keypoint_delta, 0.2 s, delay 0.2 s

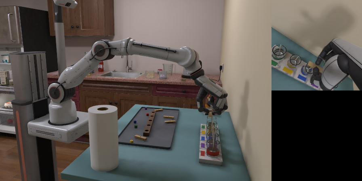R 346 346 1002, -7 100 2, 95 7 -31, 1, tips 25 50 155, 26 82 156, 9 64 89, -14 60 80, -31 60 72. Base. Camera 486, 0 22 98, 100 0 0

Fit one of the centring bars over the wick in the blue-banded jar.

R511498492507501496499500499t500504498i501496498m500500500r500500500l501500500 B500500500
